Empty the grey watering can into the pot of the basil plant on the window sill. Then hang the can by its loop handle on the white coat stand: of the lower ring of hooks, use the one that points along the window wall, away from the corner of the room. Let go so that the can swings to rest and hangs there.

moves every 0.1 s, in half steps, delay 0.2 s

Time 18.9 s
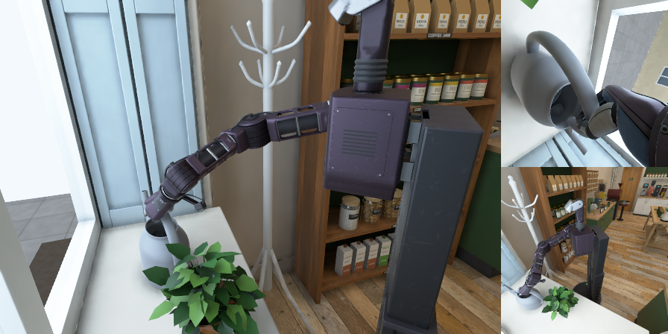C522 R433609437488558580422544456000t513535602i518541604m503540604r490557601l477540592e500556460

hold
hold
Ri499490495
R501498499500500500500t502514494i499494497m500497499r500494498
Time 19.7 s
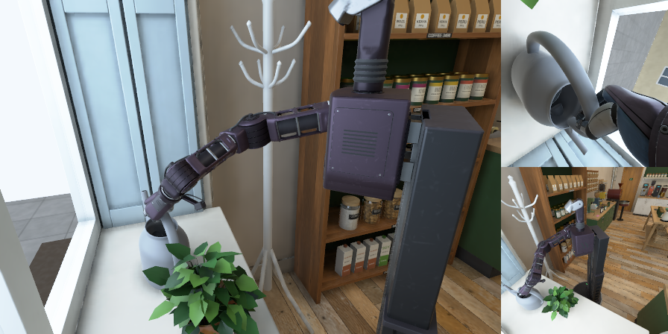C522 R433609437488558580422544456000t513533603i518542604m503541604r490558601l477540592e500555460

Rt500479501i500518500m500522500r500516502l500527500
Rt500470502i500529501m500536499r500524503l503533499
Rt500478502i500525501m500526501r500520501l502527498
Rm500514500r500508499l501514497
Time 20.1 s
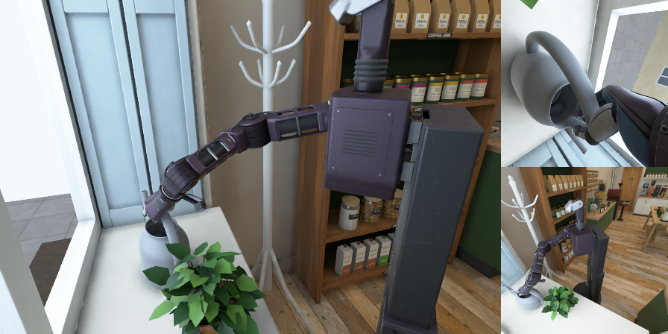C522 R433609437488558580422544456024t513519603i518556605m503556605r490570603l475557593e500555460

R503500500t500497500m500503501r500498499l499505499
Rr500494499
Rr500494500
hold
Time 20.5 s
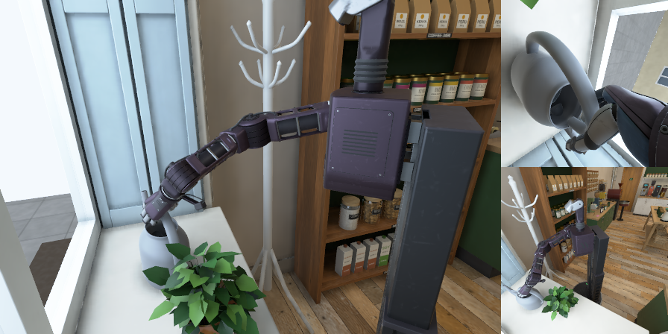C522 R433609437488558580422544456061t512503605i518576606m503577605r490582603l477579590e500555460

hold
R503494489
R504486476
R507474462
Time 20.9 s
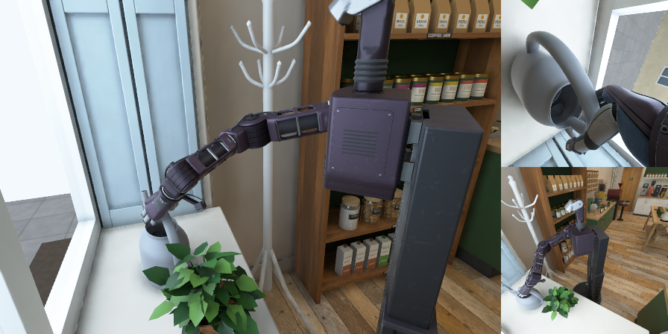C522 R433609437488558580422544456061t512502605i518576606m503577605r490577603l477578591e500556460

R507466456496500501500
R503464466484502501500e497474500
R497468486470502502500
R492472506462504502500
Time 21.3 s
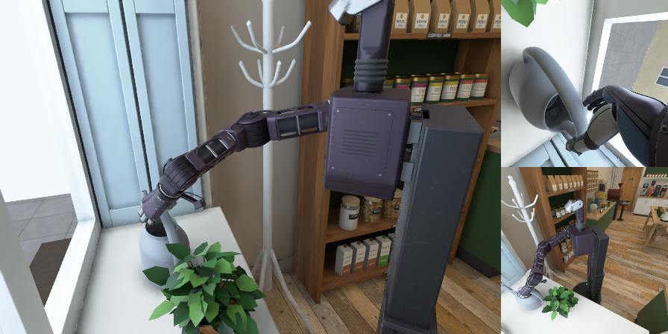C522 R434604430488560579422543455061t512502605i518576606m503577605r490577603l477578591e500554456

R490478516459504502500
R490482518459502502500
R490482518460502503500
R490482518460502503500e512494554
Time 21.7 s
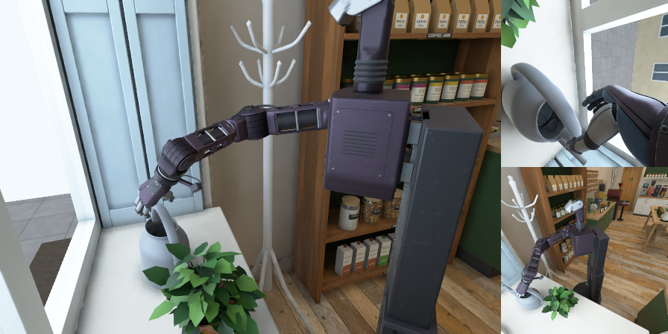C522 R432599430489579561420529447061t512502605i518576606m503577605r490577603l477578591e500551464

R490484518459504502500e513488552
R492484517459502502500e514498548
R492484517459502502500e517516542
R492488517460502500500
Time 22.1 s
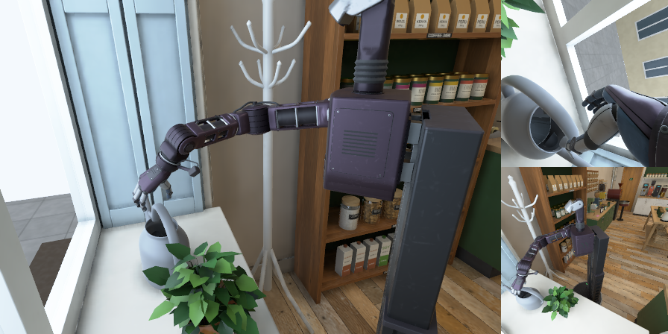C522 R430596433488592537419512443061t512502605i518576606m503577605r490577603l477578591e503550475

R490490518460504500500
R489494517460504503500
R489496517460504503500
R490498518460502503500
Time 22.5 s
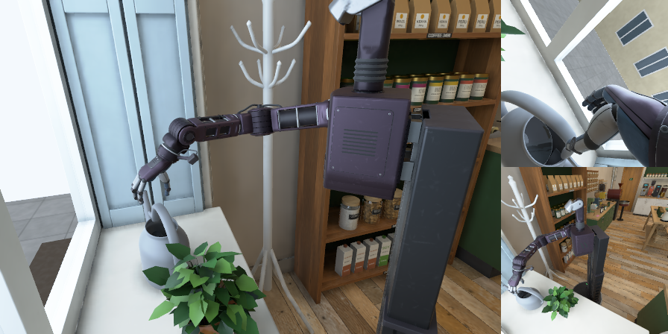C522 R428594436488599509418496443061t512502605i518576606m503577605r490577603l477578591e506554483

R490498518459502502500
R492502517459502502500
R490502516460504503500
R490502516460504503500
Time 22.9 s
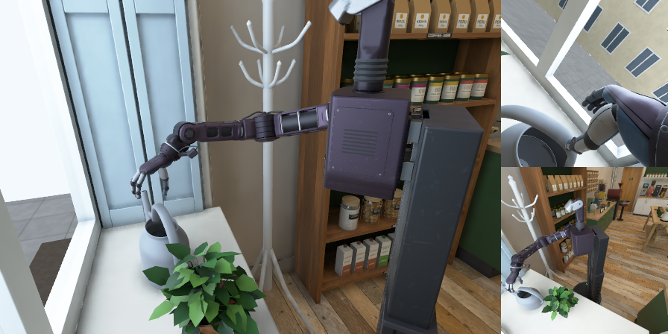C522 R425594440487597481417479448061t512502605i518576606m503577605r490577603l477578591e510560487

R490502516460502503500
R492502514462502502500
R492502511466502500500
R493500510475502500500
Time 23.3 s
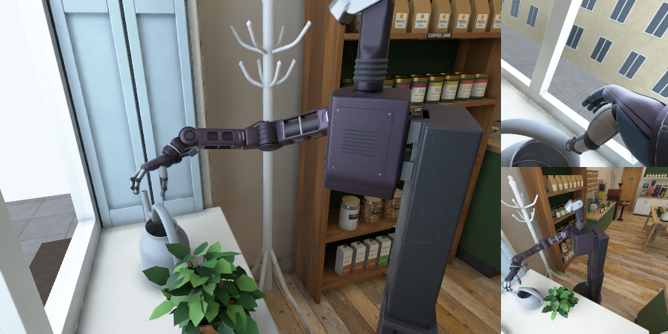C522 R423594443485587452417463459061t512502605i518576606m503577605r490577603l477578591e513569487

R496500504482502502500
hold
hold
hold
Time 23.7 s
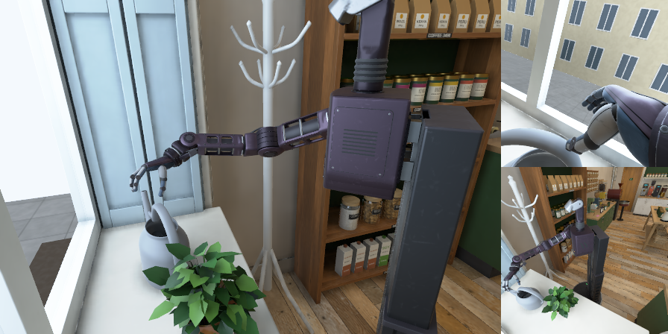C522 R422594444484579441416457466061t512502605i518576606m503577605r490577603l477578591e513572485

hold
hold
R500498497
hold
hold
R500500497
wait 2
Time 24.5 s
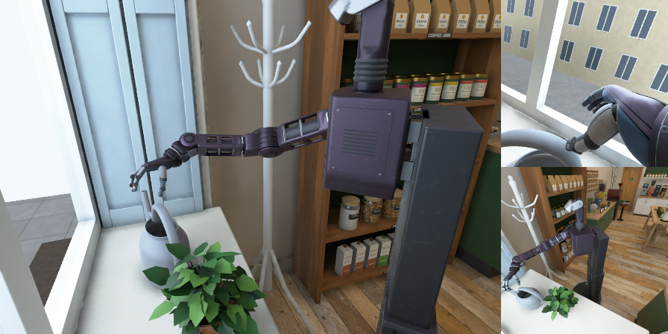C522 R421594444484579441416457466061t512502605i518576606m503577605r490577603l477578591e513572484

Rt504502501i500503499
Rt526517500i501515496m500508500r499504499
Rt544538489i502528490m500521499r499513499l498504498
Rt542557473i503533483m500539490r497529492l494514492
Rt514563462i503527482m501540482r497533486l492521486
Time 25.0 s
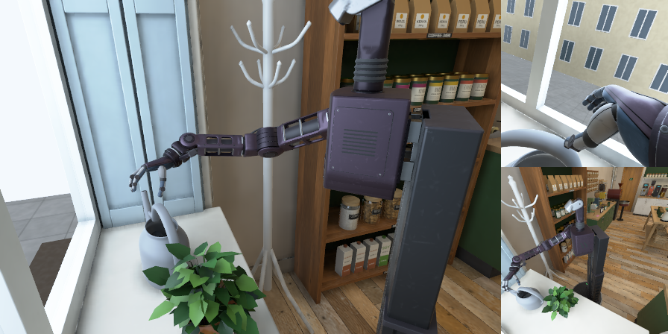C522 R421594444484579441416457466061t521506606i518581604m503579606r490578602l477578591e513572484

Rt489549468m501527482r497528483l492519485
Rt483527482i501508492m500511491r498515488l495513488
Rt492509494i500501499m500502498l497507492
Rt498502498i499486508m500492507r500498501l499503496
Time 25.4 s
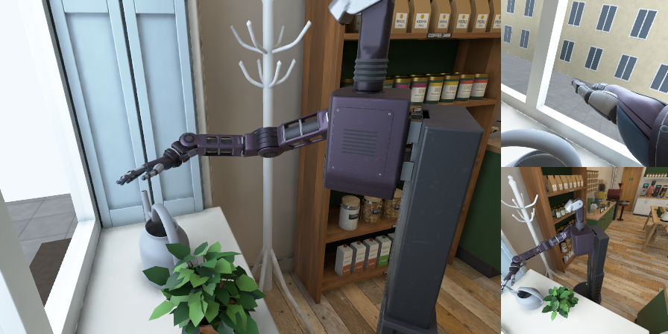C522 R421594444484579441416457466029t554581567i522618584m504626588r486617587l468598578e513572484

Rt502498501i498465512m500472513r501483510l501493505
Rt504496503i498458505m500456508r503463511l504476510
Rt504495503i499467496m500459499r503458502l505464504
Rt503497501i499484495m500475495r502467494l505466495
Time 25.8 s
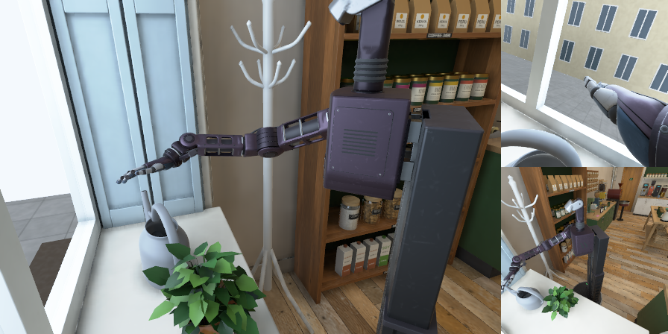C522 R421594444484579441416457466011t550585564i521602593m504615596r486614589l467599576e513572484

Rt502499500i500494497r501483494
Rt501499501i500497498m500495497
Ri500498499l500498498
R503504494
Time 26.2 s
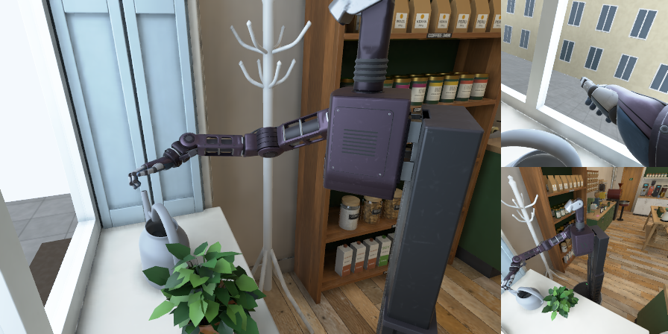C522 R421594444484579441416457466000t554581566i519569589m504573596r489568589l473559578e513572484

R507512490
R510522484
R513534479
R517542474
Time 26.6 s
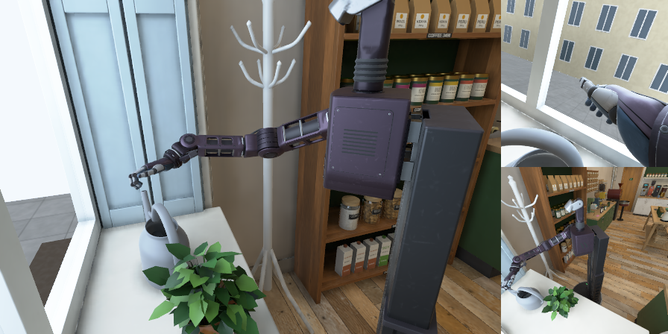C522 R422595443484579441416457466000t554580567i519567588m504571593r489566589l473557576e513573484

R517544474
R517542474
R515540479
R514536480e508516497
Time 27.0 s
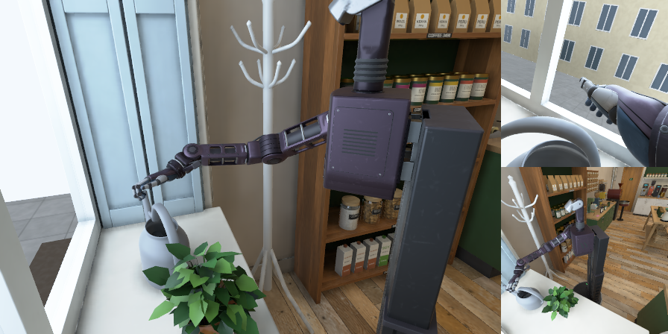C522 R424603439484579441416457466000t554580567i519567588m504571593r489566589l473557576e516578483

R513534482
R513532484
R510528487
R508522489
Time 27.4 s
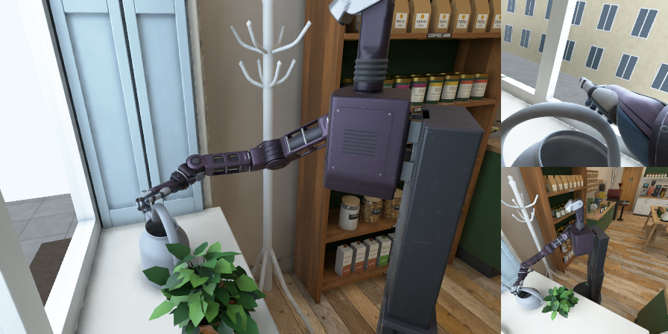C522 R427611436484579441416457466000t554580567i519567588m504571593r489566589l473557576e518582481

R507514490
R506510494
hold
hold
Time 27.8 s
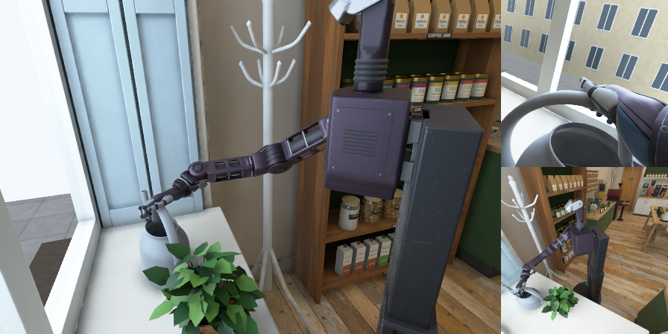C522 R429615434484579440416457466000t554580567i519567588m504571593r489566589l473557576e519585480

hold
Ri500495503m499494503r499494503l498495503
Ri501495503l499492497
Ri501490497m500489496r500490496l500492497
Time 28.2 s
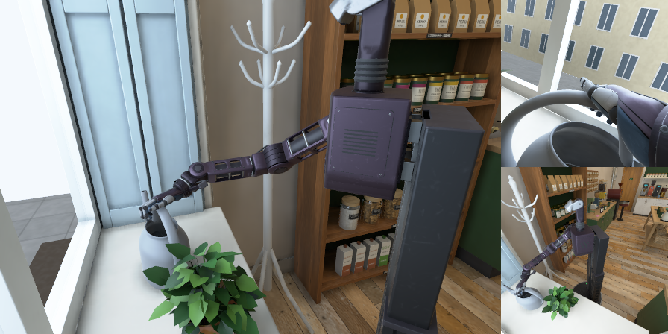C522 R429615434484579440416457466000t554580567i519567588m504571593r489566589l473557576e519585480

Ri500490496m501489496r501490496l502493496
Ri499491496m501490495r501490495l502494496
Ri499492495m501491494r501491494l502494495
Ri499492494m500491494r501492494l502494495
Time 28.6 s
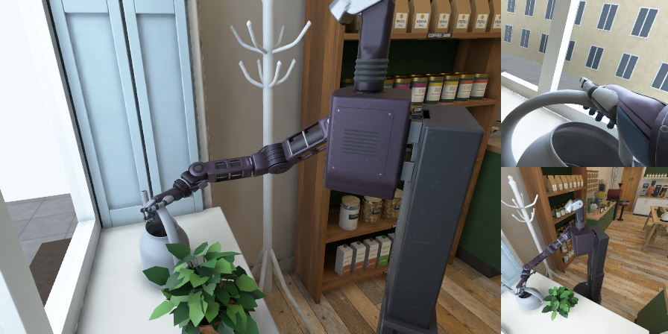C522 R429615434484579440416457466000t554580567i520557587m503559592r489555588l473548574e519585480

Ri499492494m500492493r501492493l502495495
Ri499493494m500493493r501493493l502496494
Ri499494493m500493493r501494493l502496494
Ri499494493m500494492r501495493l501496494
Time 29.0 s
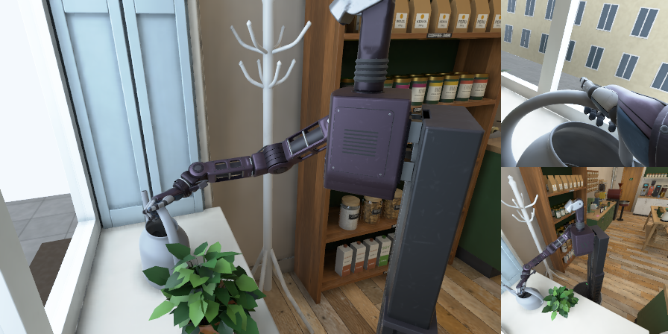C522 R429615434484579441416457466000t554580567i519545580m504546583r490543579l476540567e519585480

Ri499495493m500495492r501495492l501497494
Ri500496493m500495492r500496492l500497494
Rt499501500i500496494m500495494r500496494l501497495
Ri500497493m500497492r500497492l501498494
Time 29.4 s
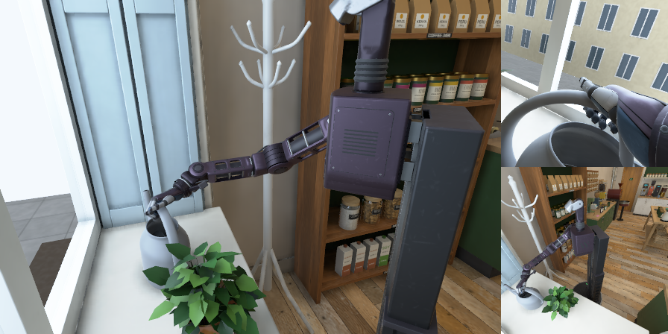C522 R429615434484579440416457466000t555580567i518539572m504539574r491536571l477537562e519585480

Ri499498493m500497492r500498492l502499494
Ri499498493m500498492r500498492
Ri499499493m500499492r500499493l501500496
Ri500499493m500499492r501500493
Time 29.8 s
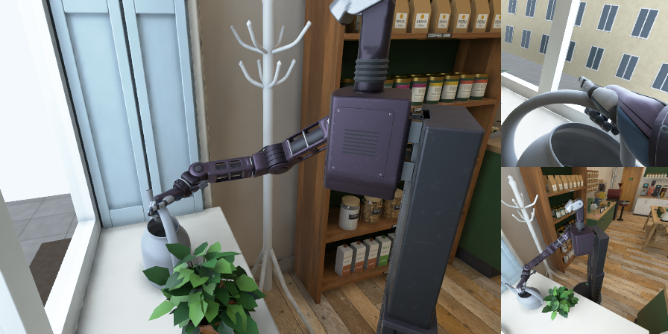C522 R429616434484578440417457466000t557579567i517535563m504535564r491532561l478534559e519585480

Ri500499493m500500494r501500493
hold
R499504499503500500500i500500494m501502497r499501494
Ri501500493m501502497r499501493l501500496
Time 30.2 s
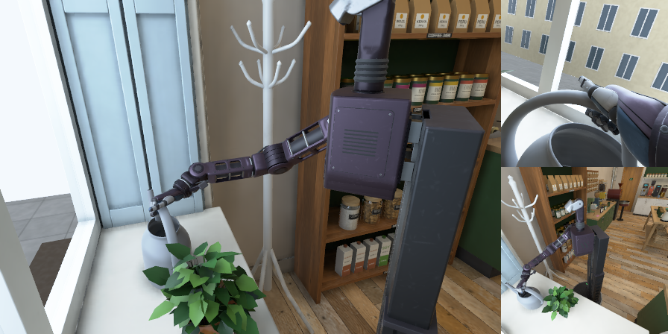C522 R429616433484578440416457466000t557579566i517534559m504533555r492531553l479534558e519585480

Rm501502497
Rm501502496r499501493l501500496
Ri501500493r500501493l501500496
R500502500i500500493
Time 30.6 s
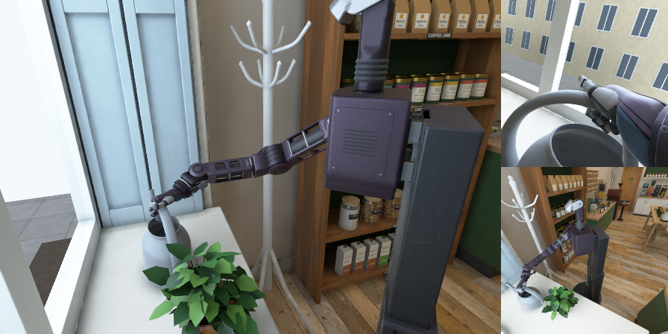C522 R429616433484578439416457466000t557579566i517533558m505533554r492530551l480533556e519585479

R500494500e501490504
R499478501e499472504
R499458501e499456504
R501442499i500502497m499501501r500503500e500448508
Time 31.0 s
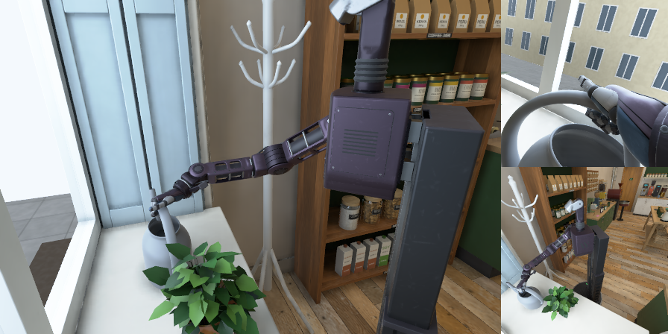C522 R429615433484578439416457466000t557579566i517533557m505533554r492529550l481532555e519585479

R503436497m499503502r500505502l501500498e500448508
R503444497m499504502r500505502l501500497e499450504
R501448499m499505501r499505502l501500496e499450504
R501452499t499500500i500501494m500504499r499504499e499452501
